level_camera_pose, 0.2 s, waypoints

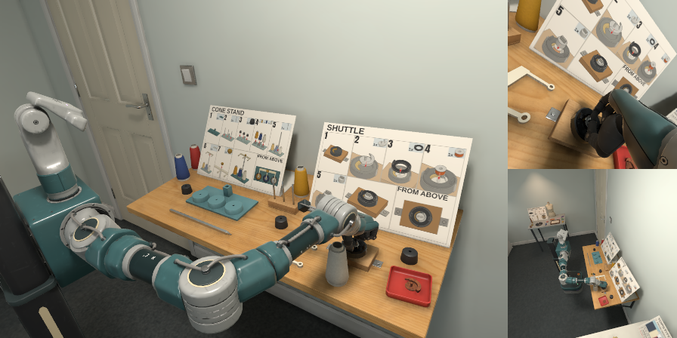R 212 627 708, 10 99 7, 66 -12 74, 0, tips 17 37 105, 19 53 107, 7 45 62, -10 42 56, -22 42 51. Base. Camera 664, -5 46 89, 99 10 0
R553657427510599507566488574000t500500500i500500500m500500500r500500500l500500500 B500500500

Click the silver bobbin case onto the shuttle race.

R553656427509599507566488574000t501508497i502493497r500499501
